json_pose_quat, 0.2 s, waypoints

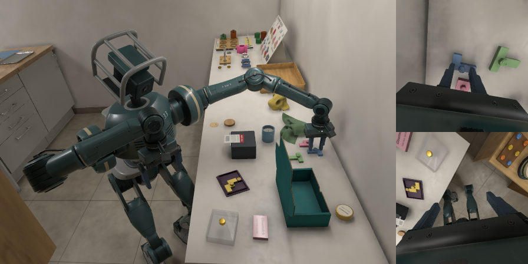R 352 -103 245, 0 0 -100, 0 -100 0, 110. L 491 574 28, 0 0 -100, -67 -74 0, 34. Base. Camera 952 -368 851, -67 47 -58, 63 77 -11
{"right": {"position": [0.352, -0.103, 0.245], "rotation": [0.000, -1.000, 0.000, 0.000], "gripper": 0.110}, "left": {"position": [0.491, 0.574, 0.028], "rotation": [0.001, -0.933, 0.359, -0.001], "gripper": 0.034}, "base": [0.000, 0.000, 0.000]}

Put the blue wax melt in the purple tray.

{"right": {"position": [0.352, -0.103, 0.244]}, "left": {"position": [0.492, 0.574, 0.027]}}
